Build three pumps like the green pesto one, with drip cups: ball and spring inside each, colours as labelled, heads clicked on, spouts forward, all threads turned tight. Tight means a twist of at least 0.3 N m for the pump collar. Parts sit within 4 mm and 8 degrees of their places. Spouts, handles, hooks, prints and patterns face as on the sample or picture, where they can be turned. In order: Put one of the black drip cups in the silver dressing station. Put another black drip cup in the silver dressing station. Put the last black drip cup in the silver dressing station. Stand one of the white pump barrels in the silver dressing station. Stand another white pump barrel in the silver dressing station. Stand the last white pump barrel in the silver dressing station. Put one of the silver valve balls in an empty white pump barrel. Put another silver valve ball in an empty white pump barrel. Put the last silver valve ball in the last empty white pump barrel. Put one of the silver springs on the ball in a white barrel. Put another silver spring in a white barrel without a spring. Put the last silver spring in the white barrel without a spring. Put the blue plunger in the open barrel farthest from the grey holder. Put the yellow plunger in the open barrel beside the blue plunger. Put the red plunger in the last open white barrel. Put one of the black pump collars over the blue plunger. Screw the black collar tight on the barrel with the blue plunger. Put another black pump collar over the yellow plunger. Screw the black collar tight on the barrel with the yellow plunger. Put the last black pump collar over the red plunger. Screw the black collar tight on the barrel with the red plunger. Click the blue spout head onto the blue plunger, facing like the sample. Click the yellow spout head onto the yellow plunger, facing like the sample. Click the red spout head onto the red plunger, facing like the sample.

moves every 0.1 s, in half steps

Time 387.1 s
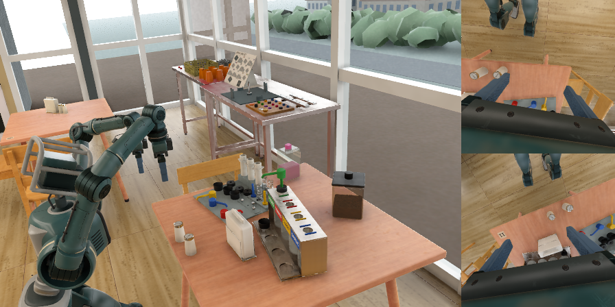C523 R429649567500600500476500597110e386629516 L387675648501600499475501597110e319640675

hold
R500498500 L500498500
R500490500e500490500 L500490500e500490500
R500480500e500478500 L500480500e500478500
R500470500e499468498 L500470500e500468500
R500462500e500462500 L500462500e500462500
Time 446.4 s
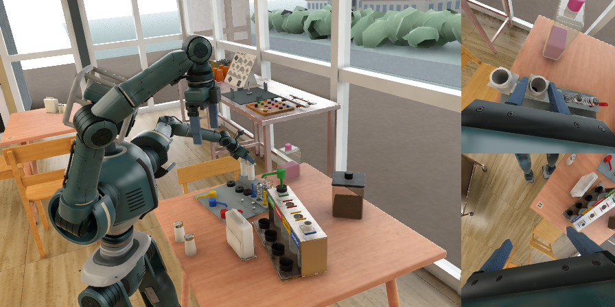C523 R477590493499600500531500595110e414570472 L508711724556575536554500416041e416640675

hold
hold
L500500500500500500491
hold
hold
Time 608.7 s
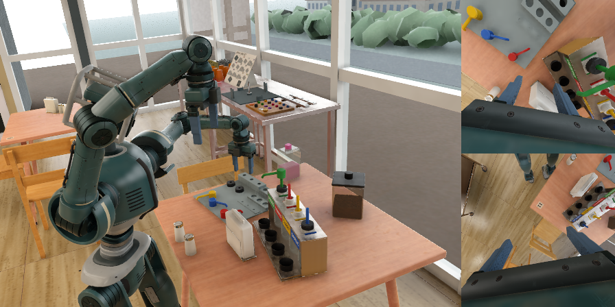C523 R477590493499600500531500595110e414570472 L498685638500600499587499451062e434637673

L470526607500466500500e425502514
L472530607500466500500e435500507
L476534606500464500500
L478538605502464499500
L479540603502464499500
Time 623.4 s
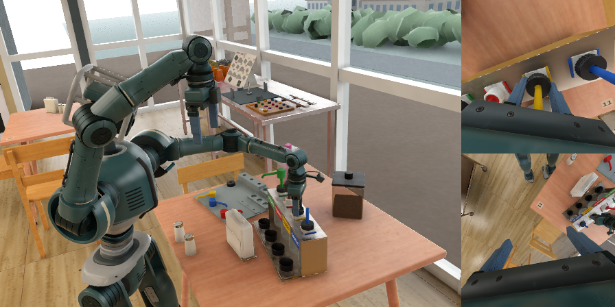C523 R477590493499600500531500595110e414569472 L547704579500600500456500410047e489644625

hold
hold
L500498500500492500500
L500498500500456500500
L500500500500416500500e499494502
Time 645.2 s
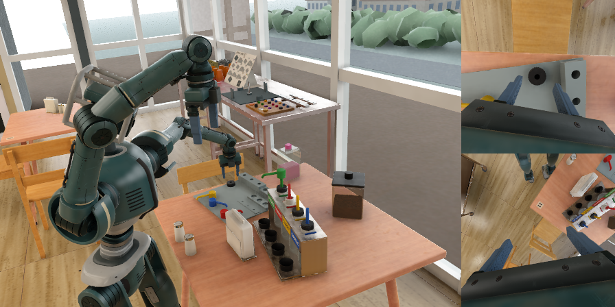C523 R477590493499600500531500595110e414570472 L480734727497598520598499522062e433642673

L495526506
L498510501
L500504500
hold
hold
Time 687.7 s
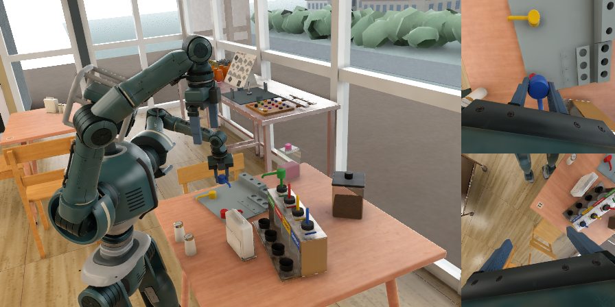C523 R477590493499600500531500595110e414570472 L475703656499599514599500510036e406629673

L550452437500540500500
L551454434500540500500
L553456434500538500500
L555460433498538501500
L555462433498538501500
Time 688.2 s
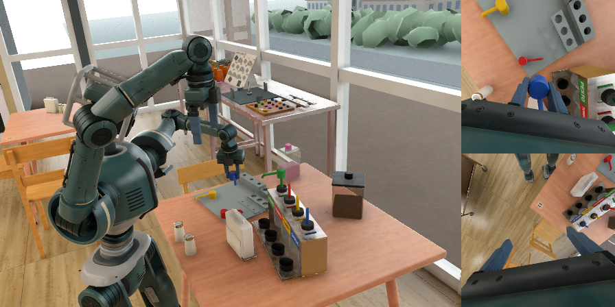C523 R477590493499600500531500595110e414570472 L489692639503599513597500475036e423633674

L554464431499538498500
L554464429499538498500
L556466429500538500500
L556470429500540500500
L558472428500538500500
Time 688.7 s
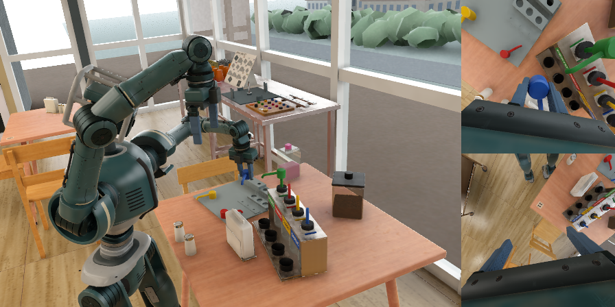C523 R477590493499600500531500595110e414570472 L503683620508599511581500442036e446638669

L558472428499538498500e584510460
L557474426499538498500e582502454
L557476426500538500500
L557478426500540500500
L557480426499540498500
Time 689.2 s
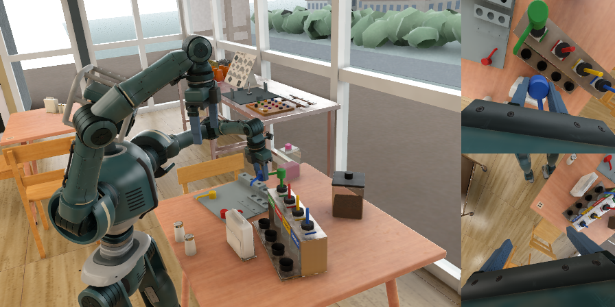C523 R477590493499600500531500595110e414570472 L518676600511599507556500417036e467640656

L556482424499538498500
L556484424500538500500
L558486424500538500500
L558490424499538498500
L558492424499538498500
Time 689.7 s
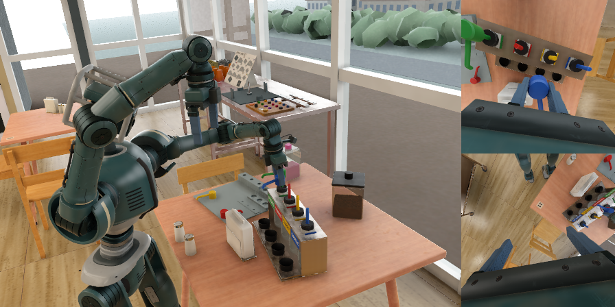C523 R477590493499600500531500595110e414570472 L534673580513599503524500403036e483639638

L556496424499540498500
L558500422500540500500e535488424
L560506421500538500500
L560516421499534498500
L550532432499524498500
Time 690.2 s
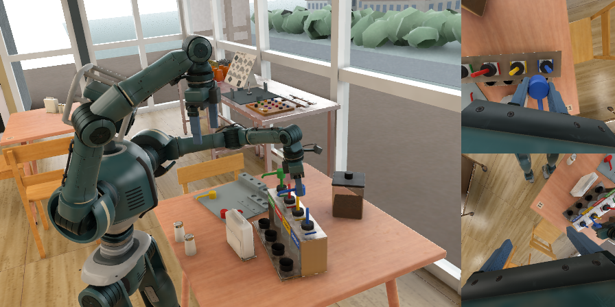C523 R477590493499600500531500595110e414569471 L549675560513599499490500400036e492637616

L537542451499514498500
L522536475
L508522491
L502508499
hold
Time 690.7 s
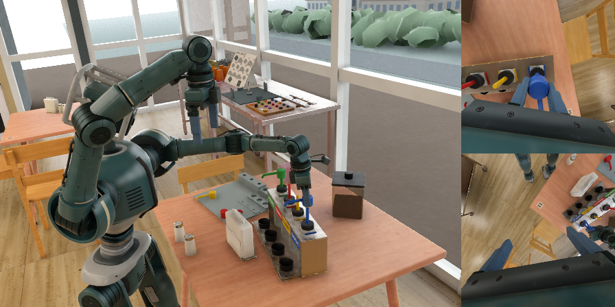C523 R477590493499600500531500595110e414569471 L553681555514599498487500401036e493640608

hold
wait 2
L498508501499498502500
L498516501
L498520501
L500516500
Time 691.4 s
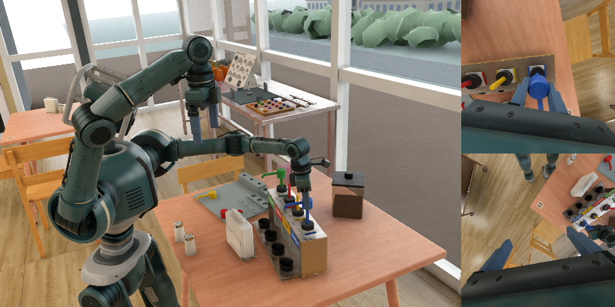C523 R477590493499600500531500595110e414569471 L552684555512599497487499401036e493641608

L500514500
L500514500
hold
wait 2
L500498500
L500490500
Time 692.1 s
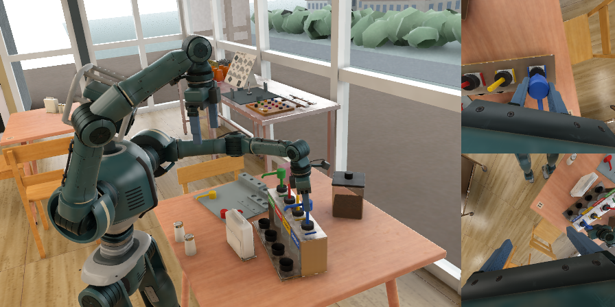C523 R477590493499600500531500595110e414569471 L553685555513599497488499401036e493642609

L500484500
L500484500
L500490500
L500494500
hold
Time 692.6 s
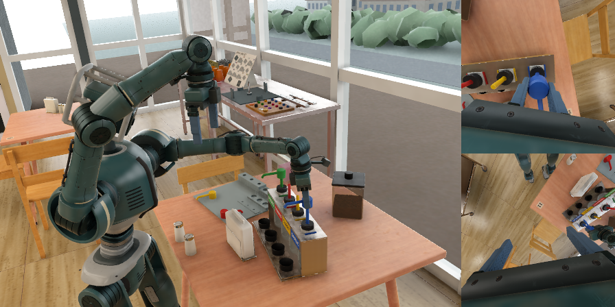C523 R477590493499600500531500595110e414569471 L553683555513599497487499401036e493641608

hold
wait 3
L500506500
L500510500
L500512500
L500510500
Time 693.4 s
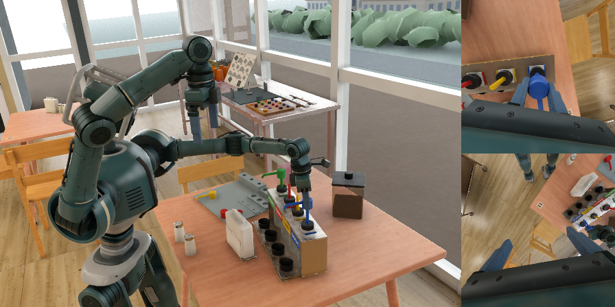C523 R477590493499600500531500595110e414569471 L553684555513599497487499401036e493641608

L500512500
L500514500
L501510502
hold
L501508502
hold
L501506502
L501498502
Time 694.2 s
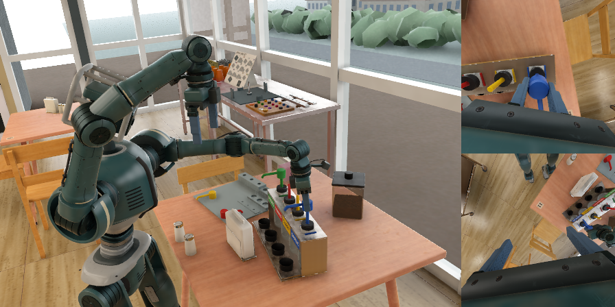C523 R477590493499600500531500595110e414569471 L553686555513599497487499401036e493642609

L501490502
L500484500
L499484498
L500490500
L500496500
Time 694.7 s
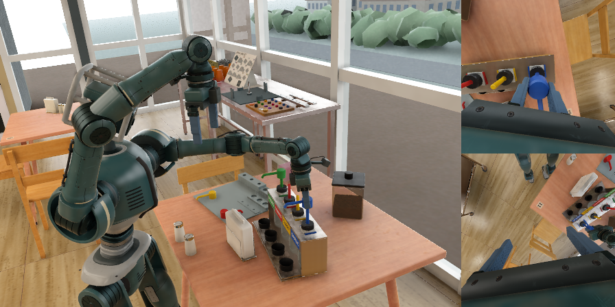C523 R477590493499600500531500595110e414569471 L553683555513599497487499401036e493641608

hold
hold
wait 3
L500506500
L500514500502498499500
L500518500
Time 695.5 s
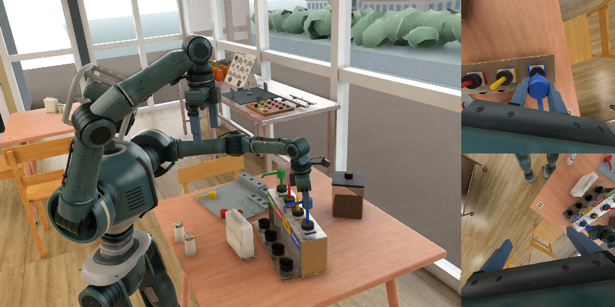C523 R477590493499600500531500595110e414569471 L553684555513599498488499401036e493642608

L500518500
L500516500
L500518500
L500518500
hold
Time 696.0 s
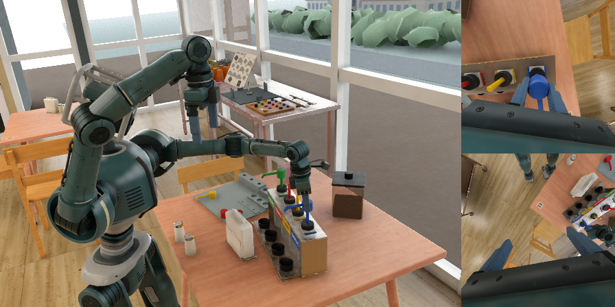C523 R477590493500600500531500595110e414569471 L553686555514599498488500401036e493643608

hold
L501520502
L501524502e499502504
L501528502
L502528501
hold
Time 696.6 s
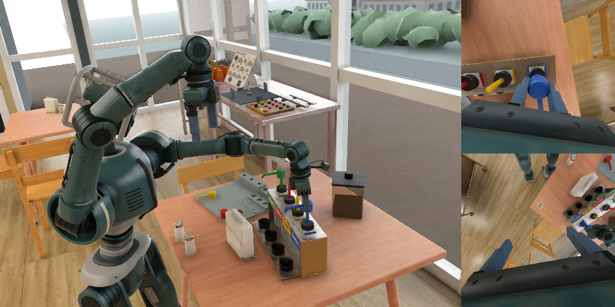C523 R477589493500600500531500595110e414570472 L553687555514599498488499401036e493642609

hold
hold
L502532501
L502536501
L502540501
L502544501
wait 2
L501532502
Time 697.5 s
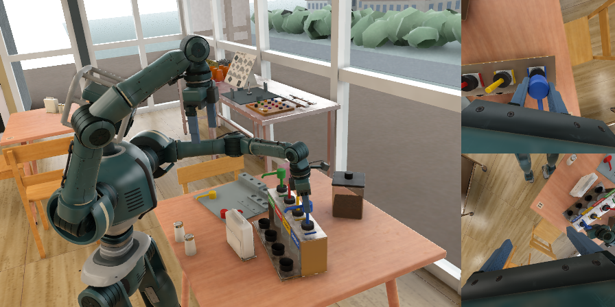C523 R476589493500600500531500595110e414570472 L553687555515599498488499401036e493643609

L501522502
L501512502
L500502500
L500496500
L500490500
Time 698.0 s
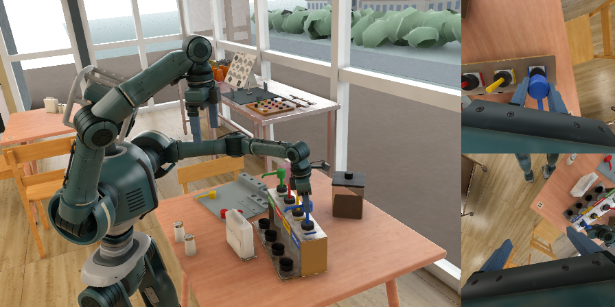C523 R477590493499600500531500595110e414570472 L553687555513599498488500401036e493642608

hold
L500494500
hold
hold
hold
L500506500
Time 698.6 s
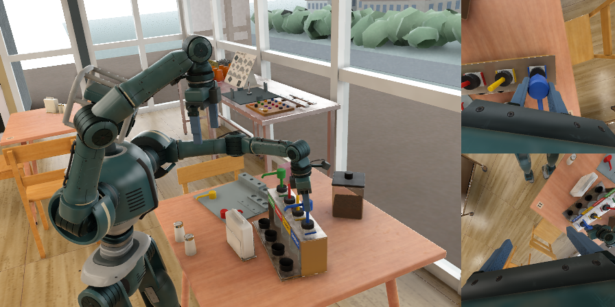C523 R477590493499600500531500595110e414570472 L553686555513599498488500401036e493642608

L500512500
L500516500
L500518500500502500500
L501522502500508500500
L501524502501512502500
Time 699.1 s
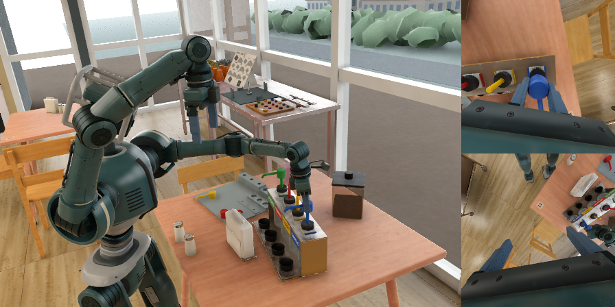C523 R477590493500600500531500595110e414570472 L553687555514599498486500401036e493643609

L501524502501510502500
hold
hold
L501528502500498508500
L502532501501494510500
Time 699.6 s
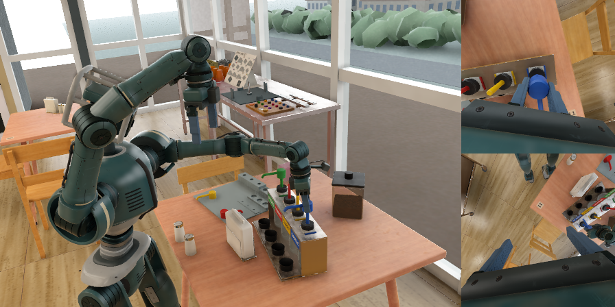C523 R477590493500600500531500595110e414570472 L553687555513599496483499402036e493643609

L502532501504492507500
L502530501506490500500
L501530502505490496500
L501530502499490496500
L501530502494494502500
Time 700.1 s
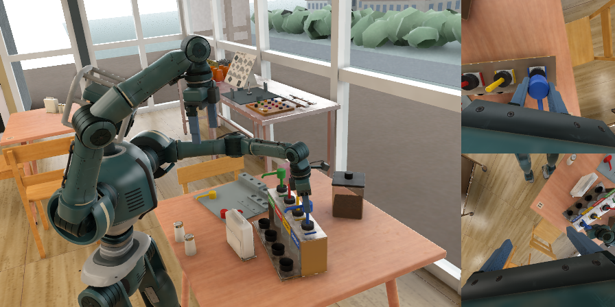C523 R477590493500600500531500595110e414570472 L553687555515599499490500400036e493643609

L502530501494498506500
L502530501499504509500
L500530500503506510500
L500530500506506505500
L501530502504504501500
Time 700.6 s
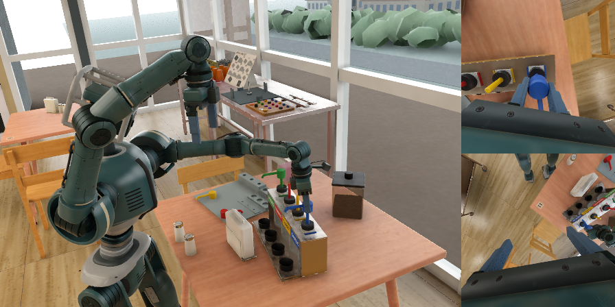C523 R477590493500600500531500595110e414570472 L553687555512599496489498401036e493643608

hold
L502530501502500501500
hold
hold
L502536501
L502542501
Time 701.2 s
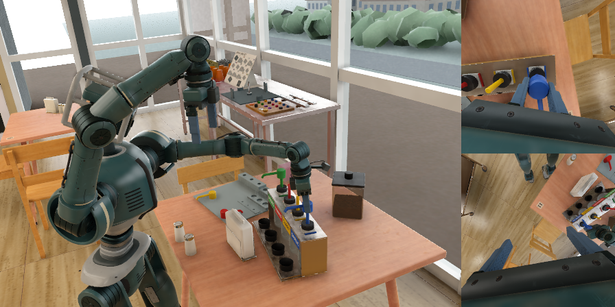C523 R476589493500600500531500595110e414570472 L553687555513599497488499401036e493643608

L502546501502504506500
L502550501501506510500
L502550501505506509500
L502542501509502501500
L502542501505494496500
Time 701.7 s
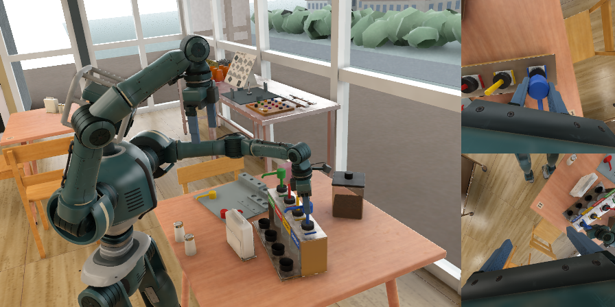C523 R476589493500600500531500595110e414570472 L553688555512599499485500401036e493643607

L502542501499488496500
L502542501494488502500
L502542501494494506500
L502542501499502511500
L502542501503506511500
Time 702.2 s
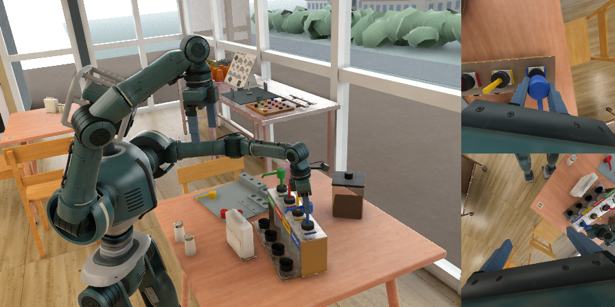C523 R476589493500600500531500595110e414570472 L553688555514599496490497401036e493644609

L502542501504506507500
L501542502505504503500
L501542502502502501500
hold
hold
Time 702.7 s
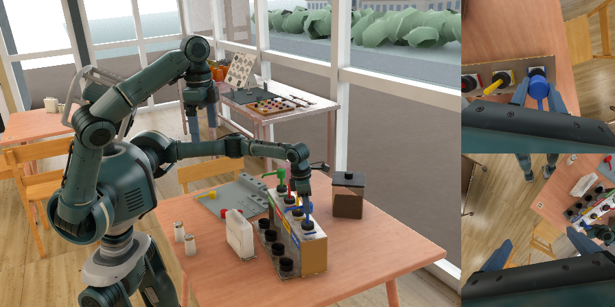C523 R476589493500600500531500595110e414570472 L553688555514599497488499401036e493644608

L502544501506504505500
L502548501507506504500
L502548501504498501500
L502548501499490498500
L502548501496490501500
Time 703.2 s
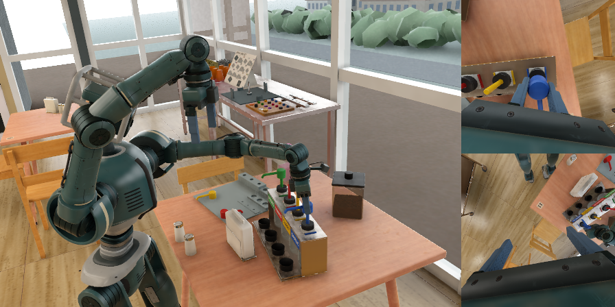C523 R476589493500600500531500595110e414570472 L553688555516599498489500401036e493644609

L501546502494496508500e498512507
L501546502498502513500
L501546502504506513500
hold
L500546500505504503500
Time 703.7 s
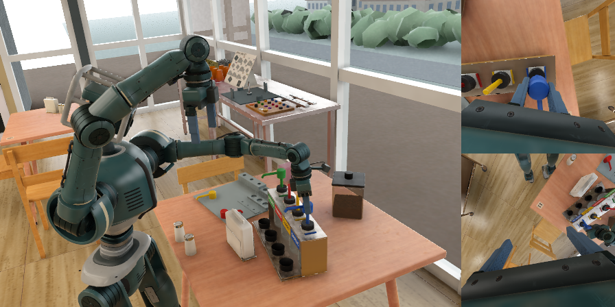C523 R476589493500600500531500595110e414570472 L553688555513599496489498401035e493643608

hold
hold
hold
L501530502
L499516502501500504500
L498508501
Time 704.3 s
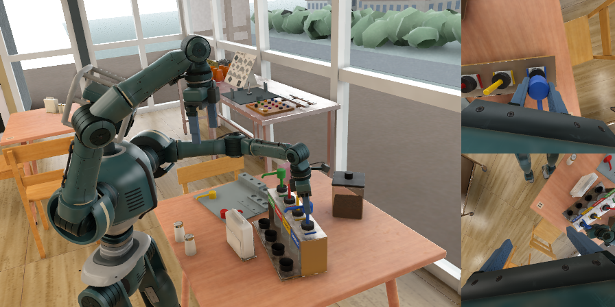C523 R477590493500600500531500595110e414570472 L553688555514599497488499401035e493643609

L498502501
L498498501
L498494501
hold
hold
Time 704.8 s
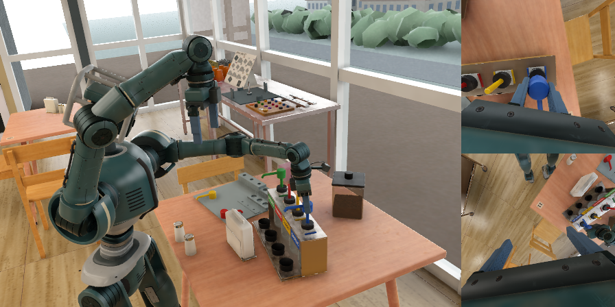C523 R477590493499600500531500595110e414570472 L553688555513599497488499401035e493643609

L500498500
hold
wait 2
L498502501
L498506501502500499514
hold
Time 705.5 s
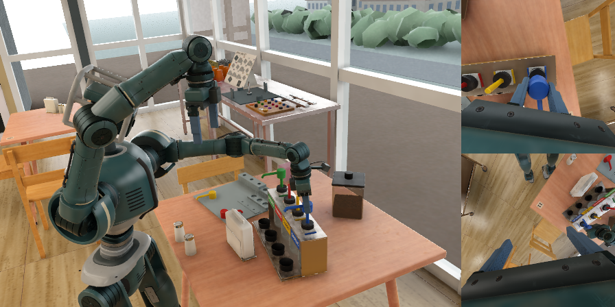C523 R477590493499600500531500595110e414570472 L553688555514599498488500401041e493643609

L500504500
hold
L500498500
L500484500
L500466500
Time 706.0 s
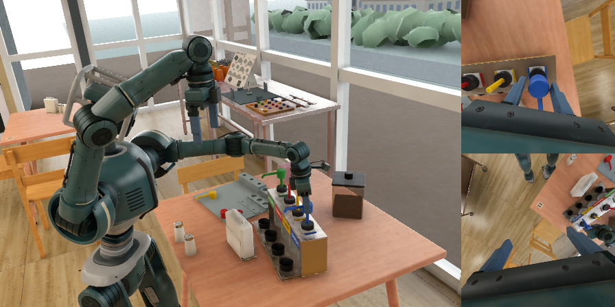C523 R477590493499600500531500595110e414570472 L553686555513599498488500401049e493642609

L497440505
L491422513500500500506
L476424537500496500500
L459440563500492500500
L447460581499490498500e475490591
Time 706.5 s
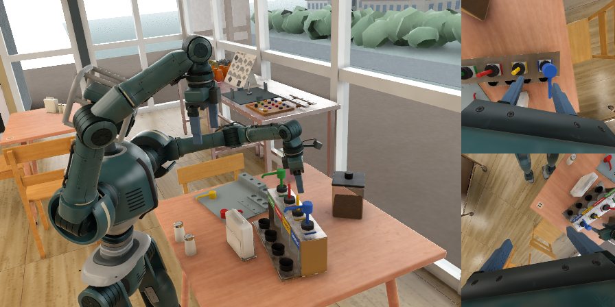C523 R477590493499600500531500595110e414570472 L548670562514599499491500400055e492636616

L441476589499490498500e463496603
L438490592499490498500
L438500592500488500500
L438506592500488500500
L438510592502488499500
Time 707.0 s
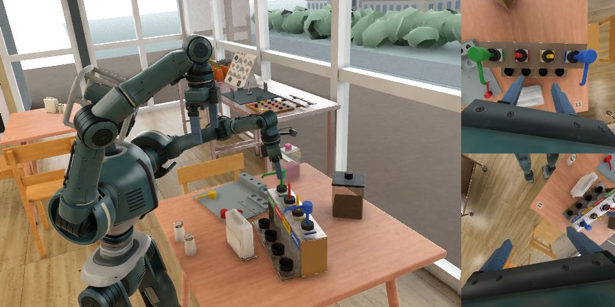C523 R477590493499600500531500595110e415570472 L530667588517599500502499400055e480637642

L438514592501488498500
L438518590499488498500
L438520590500488500500
L439522590500488500500
L439524590502490499500
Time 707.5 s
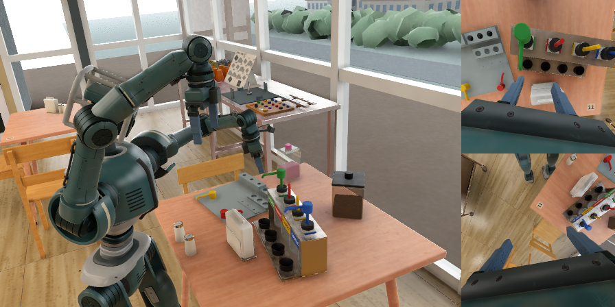C523 R477590493499600500531500595110e414570472 L514672612519598502512499401055e458638663

L441526587501490498500
L441528587499488498500
L441530587499488498500
L441532587502490499500
L441534587502490499500
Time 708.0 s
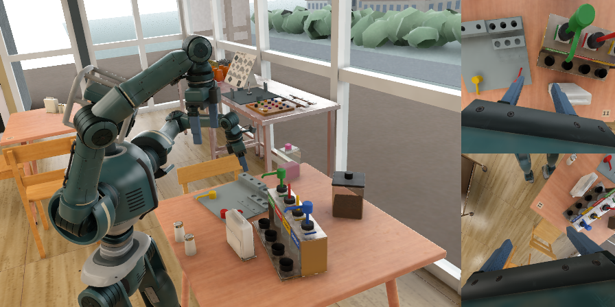C523 R477590493499600500531500595110e414570472 L498679635520598505522500402055e428635674

L443536586499488498500e387492507
L444536584499488498500
L444540584501488498500
L442542585502488499500
L443544582501488498500e419496481
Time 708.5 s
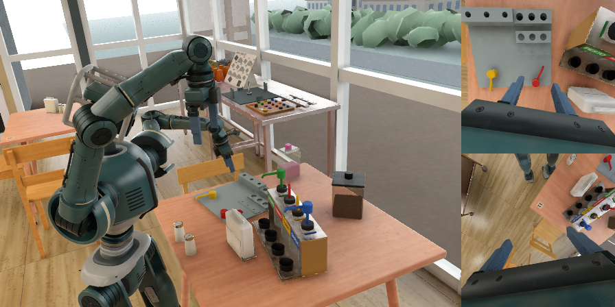C523 R477590493499600500531500595110e414570472 L483690658522597507533500406055e401632673

L445546581501490498500e425502479
L447550581501490498500e437506479
L447554581501488498500
L448558576501488498500
L449560574501488498500
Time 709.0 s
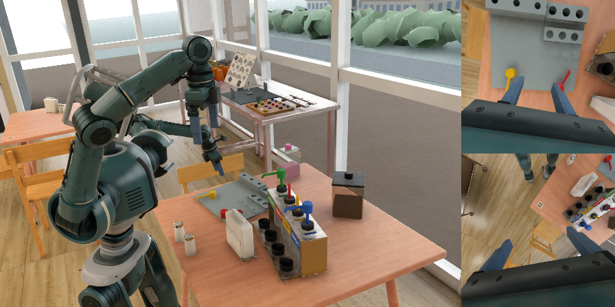C523 R477590493499600500531500595110e414569472 L469704679523597510542500409055e384633668

L453564573501488498500e473520487
L456572568502490499500e486510494
L460582560500490500500e512484505
L465586550500490500500e531466513
L476580537e541480517
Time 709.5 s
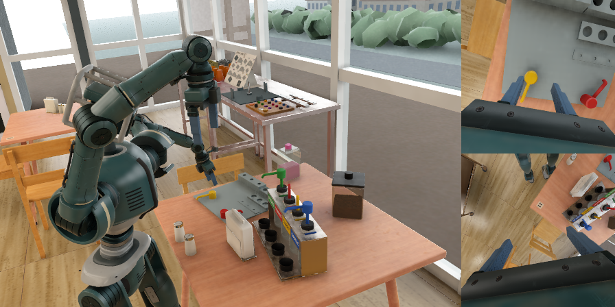C523 R477590493499600500531500595110e414570472 L458725695523596513551500414055e384632667

L486568521501498498500e531502513
L492546509
L499524502
L500508500
hold
